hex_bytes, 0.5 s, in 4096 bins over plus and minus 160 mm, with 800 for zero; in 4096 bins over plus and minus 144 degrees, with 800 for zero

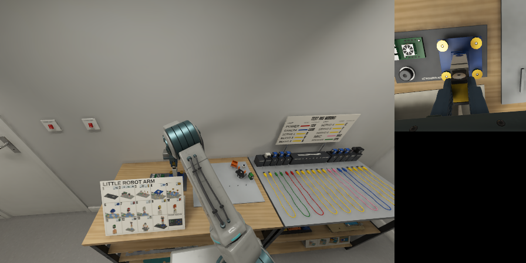R -151 669 582, -1 100 -1, 100 1 4, 19. Base. Camera 858, 0 57 82, 100 0 0

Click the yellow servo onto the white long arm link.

8057FF875800800800FFF800800800
